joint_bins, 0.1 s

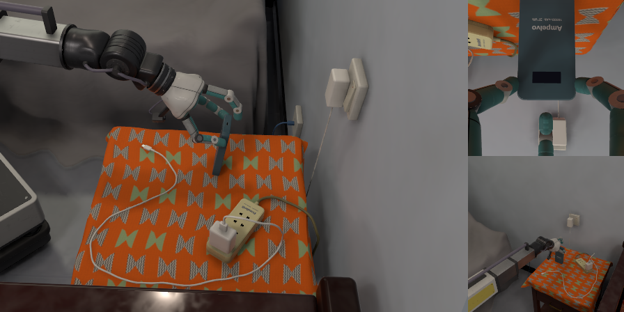R joints -37 106 114 6 -36 -68, 728 529 698, 61 54 -58, -36 84 40, 60, tips 0 -43 147, 37 23 147, -23 13 144. Torso joints 360. Camera 1221 9 1382, -45 50 -74, 69 72 6

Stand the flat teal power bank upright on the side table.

128 127 126 128 128 128 81 128 128 128 128 128 128 128 128 128 129
